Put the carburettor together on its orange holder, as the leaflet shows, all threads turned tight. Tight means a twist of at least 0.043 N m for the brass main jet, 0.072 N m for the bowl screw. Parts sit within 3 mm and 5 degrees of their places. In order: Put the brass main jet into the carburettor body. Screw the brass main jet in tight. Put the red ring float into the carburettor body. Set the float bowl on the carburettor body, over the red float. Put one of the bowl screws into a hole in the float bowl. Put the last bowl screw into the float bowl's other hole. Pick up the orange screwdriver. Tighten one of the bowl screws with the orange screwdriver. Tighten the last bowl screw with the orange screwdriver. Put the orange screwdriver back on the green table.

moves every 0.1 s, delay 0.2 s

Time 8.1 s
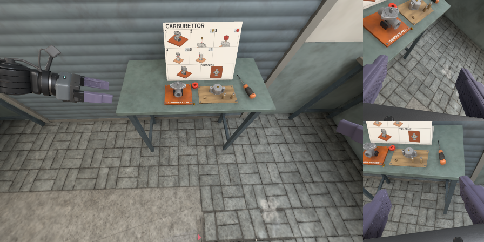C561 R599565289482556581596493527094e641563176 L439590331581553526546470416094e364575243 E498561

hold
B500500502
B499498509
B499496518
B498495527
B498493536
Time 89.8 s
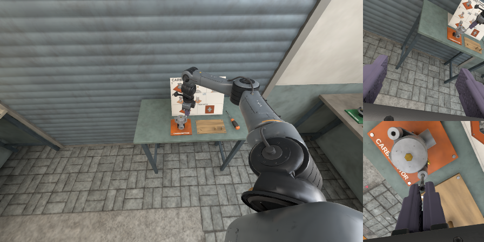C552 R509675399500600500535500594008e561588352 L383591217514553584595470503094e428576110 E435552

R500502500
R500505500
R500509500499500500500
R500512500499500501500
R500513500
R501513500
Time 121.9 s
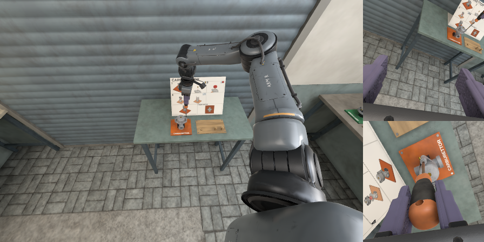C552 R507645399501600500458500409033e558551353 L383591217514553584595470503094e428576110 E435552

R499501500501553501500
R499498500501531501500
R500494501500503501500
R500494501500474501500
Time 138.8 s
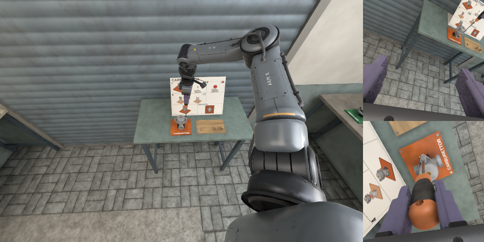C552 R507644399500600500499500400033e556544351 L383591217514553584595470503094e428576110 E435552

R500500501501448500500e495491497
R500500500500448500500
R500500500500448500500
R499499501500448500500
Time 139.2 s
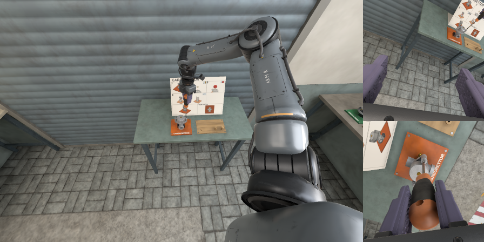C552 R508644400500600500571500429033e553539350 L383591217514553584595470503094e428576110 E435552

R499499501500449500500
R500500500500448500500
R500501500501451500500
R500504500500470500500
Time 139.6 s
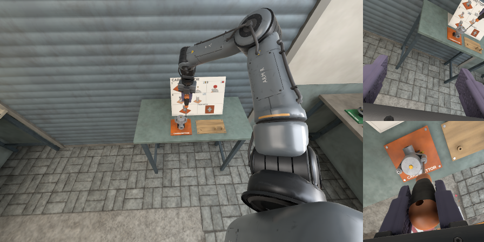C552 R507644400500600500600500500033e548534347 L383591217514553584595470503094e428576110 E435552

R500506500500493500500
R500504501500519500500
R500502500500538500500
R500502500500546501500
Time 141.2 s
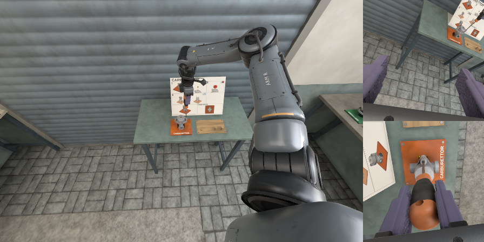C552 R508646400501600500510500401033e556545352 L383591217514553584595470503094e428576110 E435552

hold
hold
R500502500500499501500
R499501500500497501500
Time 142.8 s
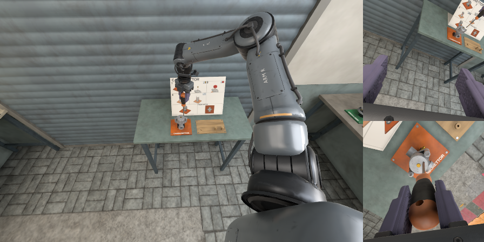C552 R502641399500600500589500454033e548536348 L383591217514553584595470503094e428576110 E435552

R493498500500449501500
R492499500500449501500
R492499500500449500500
R492499499501449500500
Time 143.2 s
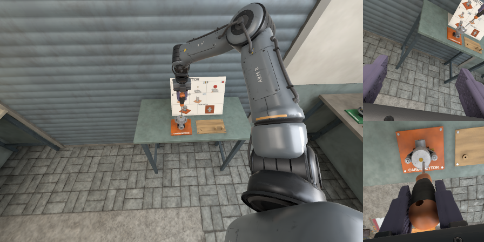C552 R499640399500600500595500530033e541531346 L383591217514553584595470503094e428576110 E435552

R493499499501449500500
R493499500500449500500e489497496
R492498500500449500500e494502500
R492499500500449500500e496503501
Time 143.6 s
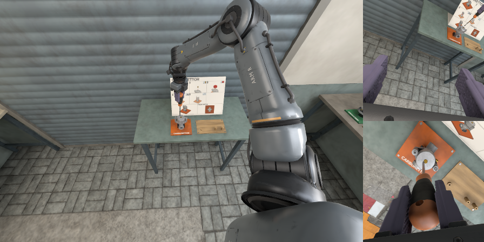C552 R496640399500600501547499588033e534528343 L383591217514553584595470503094e428576110 E435552

R492499500500449500500e496503501
R493499500500449500500e496503501
R493498500500449500500e496502500
R493498500500451500500e495502500
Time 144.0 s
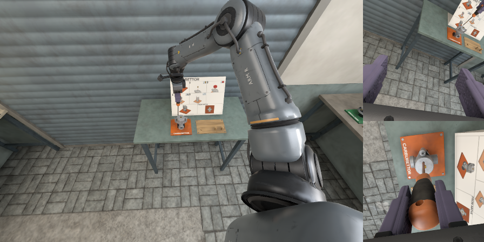C552 R492640399500600500471500596033e533529343 L383591217514553584595470503094e428576110 E435552

R493499500500458500500e493500498
R495500500500467500500e491498497
R498500500500480500500e494498497
R499499500500491500500
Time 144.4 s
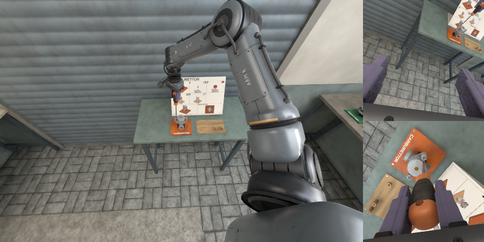C552 R489639399500600500421500561033e531529343 L383591217514553584595470503094e428576110 E435552

hold
hold
hold
R500503500
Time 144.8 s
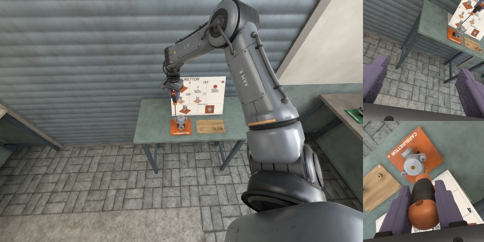C552 R489639399500600500410500545033e529529342 L383590217514553584595470503094e428576110 E435552

R500505500
R500508500
R500511500
R500511499
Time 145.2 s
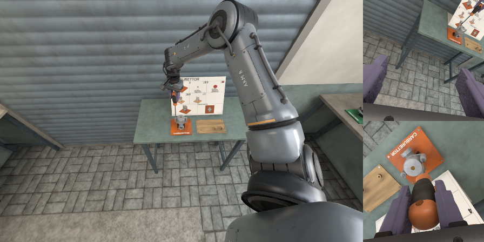C552 R489640399500600500411500545033e529529342 L383591217514553584595470503094e428576110 E435552

R500507500
R500504500
R500503500
hold
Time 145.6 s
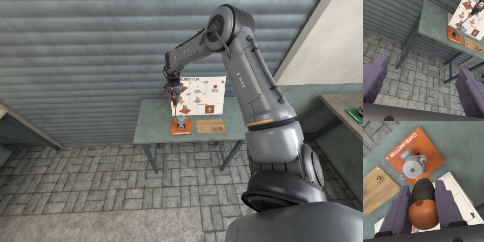C552 R489645399500600500411500545033e528532343 L383591217514553584595470503094e428576110 E435552

hold
R500502500501523500500
R500503500500547500500
R501503501500556501500
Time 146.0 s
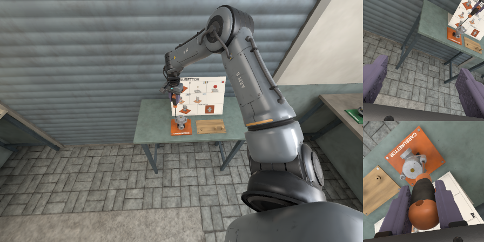C552 R489645399500600500413500549033e528532343 L383591217514553584595470503094e428576110 E435552

R501502500500556501500
R501502500500556500500e514513509
R500502500500556500500
R501502500500556501500
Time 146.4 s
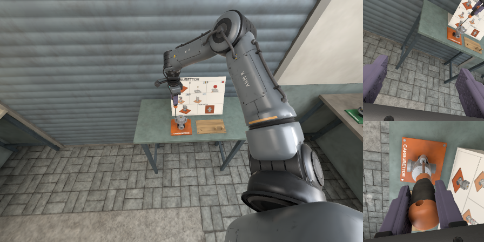C552 R489645399500600500487500599033e533537347 L383591217514553584595470503094e428576110 E435552

R501502500500557501500
R501502500500557501500
R501502500500556500500
R501502500500556500500
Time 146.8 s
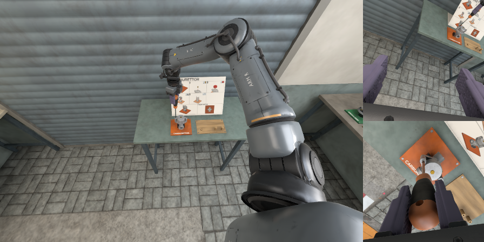C552 R489645399500600500567500575033e538542350 L383591217514553584595470503094e428576110 E435552

R501502500500557501500
R501502500500557501500
R501502500500556500500
R501502500500556500500
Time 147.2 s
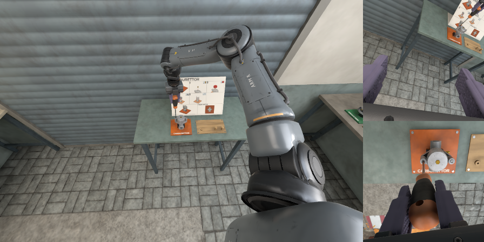C552 R489645399500600500600500499033e540547351 L383591217514553584595470503094e428576110 E435552

R501502499500556500500
R501502499500557501500e502501501
R501502499500557500500
R500502499500556500500e500500500
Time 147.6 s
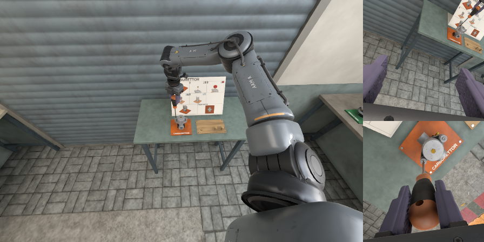C552 R489645399500600500565500424033e542549352 L383591217514553584595470503094e428576110 E435552

R500502499500556500500e500500500
R500502499500556500500e500500500
R500502499500556500500
R500502499500556500500e500500500
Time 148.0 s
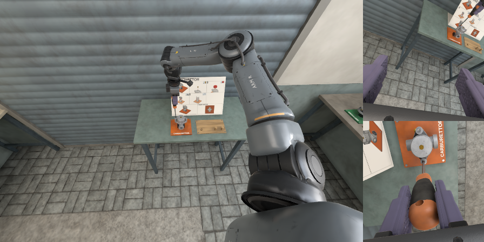C552 R489645399500600500486500401033e542549352 L383591217514553584595470503094e428576110 E435552

R500502500500557500500
R500502500500557500500e500500500
R500501499501552500500
R500498499501529500500
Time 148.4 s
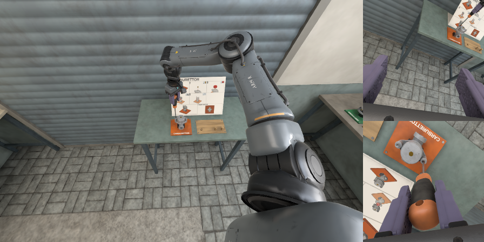C552 R489645399500600500423500437033e542550352 L383591217514553584595470503094e428576110 E435552

R500494500500502500500
R500494501500474500500
R500497501500454500500
R501500500500445500500
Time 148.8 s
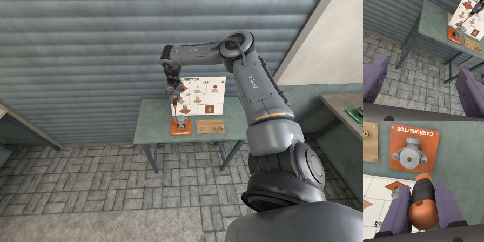C552 R489644399500600500412500452033e542548352 L383591217514553584595470503094e428576110 E435552

R500500500500444500500
R500500500500444499500
R500499500500443500500
R500500501500443500500
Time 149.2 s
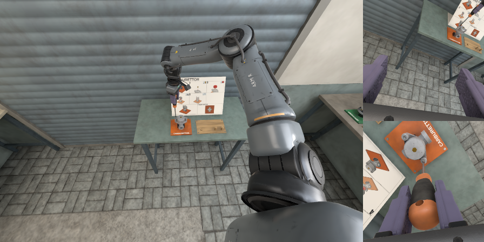C552 R489644399500600500467500406033e541545351 L383591217514553584595470503094e428576110 E435552

R500500501500444500500
R500500500500444500500
R500499500501443500500
R500499501501443500500
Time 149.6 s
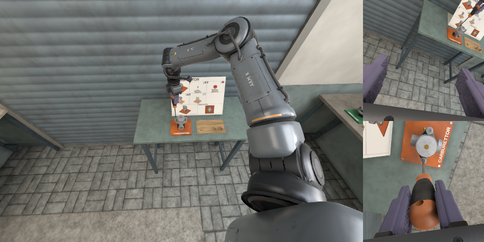C552 R489644399500600500559500419033e536539348 L383591217514553584595470503094e428576110 E435552

R500500501500444500500
R499500501500444500500
R499500501500443500500
R499499500500443500500e491494494
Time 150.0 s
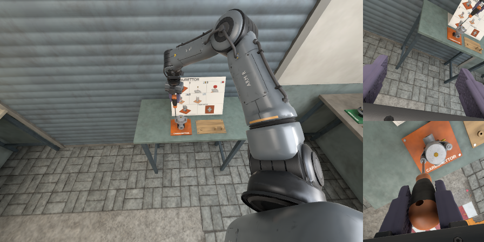C552 R489644399500600500598500482033e533535346 L383591217514553584595470503094e428576110 E435552

R500500499500444500500e497498498
R500500499500444500500e500500500
R500500500500444500500e499500500
R500500500500443500500e500500500
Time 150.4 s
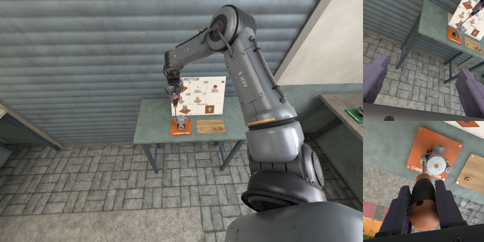C552 R489644399500600500578500563033e530532344 L383591217514553584595470503094e428576110 E435552

R499500500500443500500e500500500
R499500500500444500500e500500500
R500499500500447500500e501501501
R500499500500467500500
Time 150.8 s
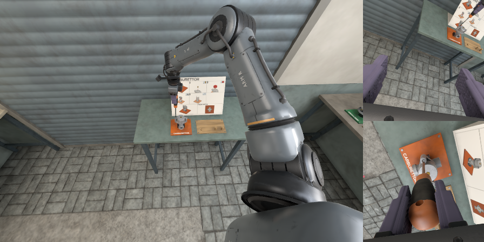C552 R489644399500600500492500600033e529532344 L383591217514553584595470503094e428576110 E435552

R500500500500489500500
hold
hold
R500503500
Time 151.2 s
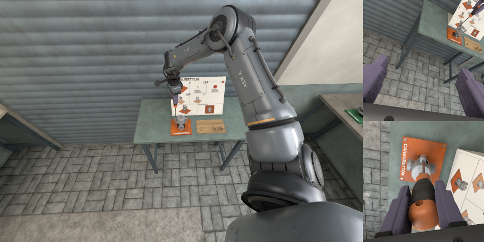C552 R489644399500600500463500593033e530532344 L383591217514553584595470503094e428576110 E435552

R500506500500504500500
R500505500500524500500
R500502500500545500500
R501502500500555500500
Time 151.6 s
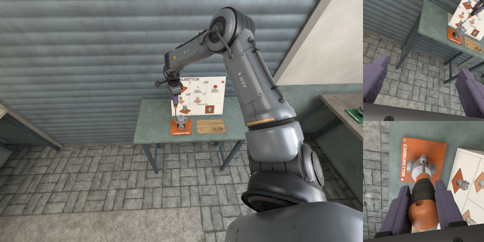C552 R489645399500600500478500598033e530534345 L383591217514553584595470503094e428576110 E435552

R501502500500558501500
R501502500500558501500e514515510
R501502500500558500500
R501502500500558500500
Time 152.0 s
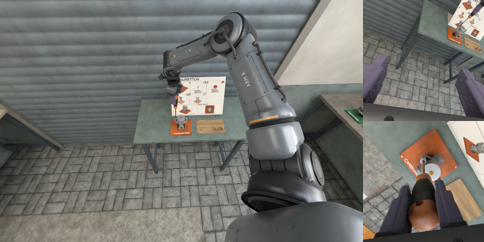C552 R489645399500600500559500581033e535539348 L383591217514553584595470503094e428576110 E435552

R501502500500558501500
R502502500500558501500
R501502500500558501500
R501502500500558500500
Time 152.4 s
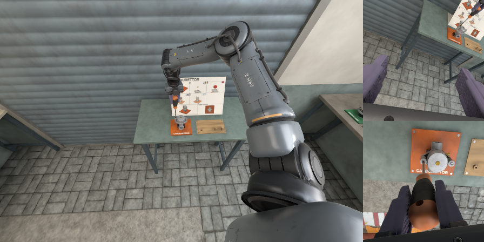C552 R489646399500600500600500507033e539544351 L383591217514553584595470503094e428576110 E435552

R501502500500558500500
R501502500500558500500
R501502499500558500500
R501502499500558500500e504504501
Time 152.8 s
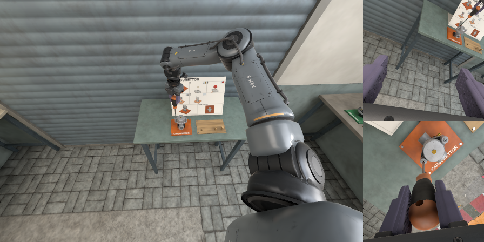C552 R489646399500600500569500428033e541548352 L383591217514553584595470503094e428576110 E435552

R501502499500558501500e502499500
R500502499500558500500
R500502499500558500500e500500500
R500502499500558500500
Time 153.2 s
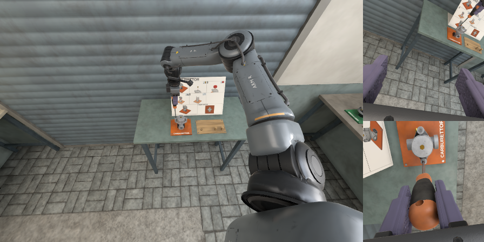C552 R489645399500600500490500401033e542549352 L383591217514553584595470503094e428576110 E435552

R500502499500558500500e500500500
R500502500500558500500
R500501500500553500500e500500500
R500498500500531500500
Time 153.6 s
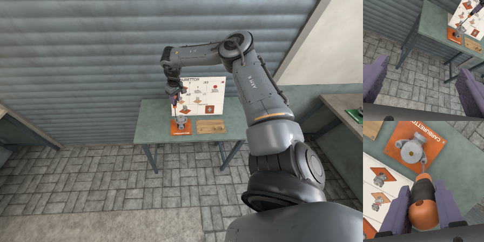C552 R489645399500600500424500436033e542549352 L383591217514553584595470503094e428576110 E435552

R500494500500503500500
R500494500500474500500
R500497500500454500500
R500500499500445500500
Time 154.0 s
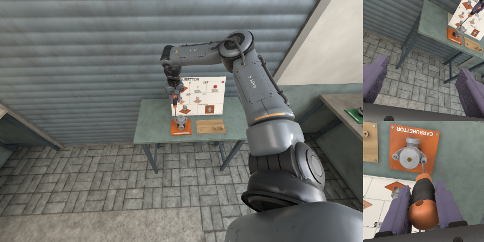C552 R489644399500600500408500460033e542549352 L383591217514553584595470503094e428576110 E435552

R500500500500444500500
R500500501501444500500
R500499501500443500500
R501499501500443500500
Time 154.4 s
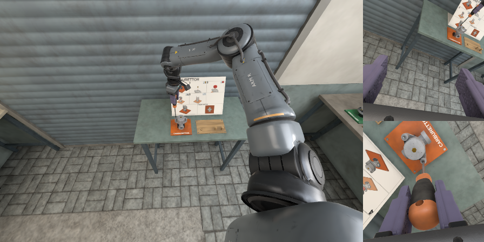C552 R489644399500600500477500403033e540543350 L383591217514553584595470503094e428576110 E435552

R500500501500444500500
R500500500500444500500
R500500500501443500500
R500500501501444500500
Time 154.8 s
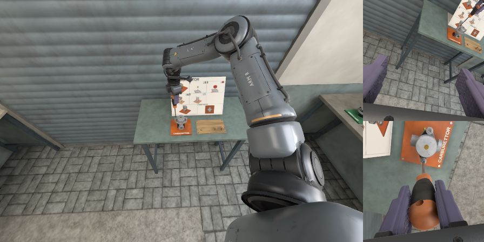C552 R489644399500600500559500420033e536538348 L383591217514553584595470503094e428576110 E435552

R499500501500444500500
R499499501500443500500
R500499500500443500500
R500500500500444500500e494496496
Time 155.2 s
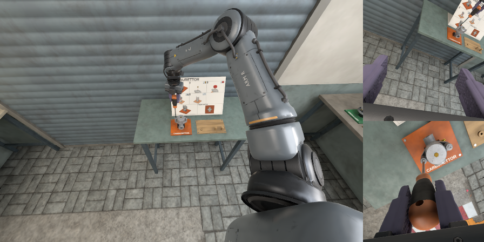C552 R489644399500600500598500482033e532535346 L383591217514553584595470503094e428576110 E435552

R499500500500444500500e499501500
R500500500500444500500e500501501
R500500500500444500500e499500500
R500500499500443500500e500500500
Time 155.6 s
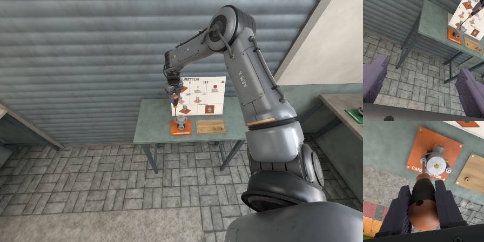C552 R489644399500600500571500571033e530532344 L383591217514553584595470503094e428576110 E435552

R500500499500443500500e501500500
R499499500500443500500e500500500
R499500500500447500500e500500500
R500500500500467500500
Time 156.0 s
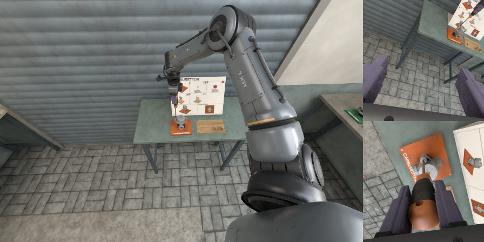C552 R489644399500600500492500600033e529532344 L383591217514553584595470503094e428576110 E435552

hold
hold
R500499500500500500500
R500500500
